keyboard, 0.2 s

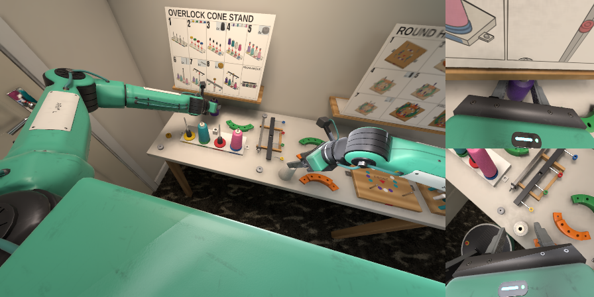R 268 455 277, -27 88 38, 83 1 56, 62. L -47 531 678, 36 58 73, 90 -1 -43, 48. Base. Camera 588, 0 81 58, 100 0 0

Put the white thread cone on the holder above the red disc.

L> a7 r10 s14 x10
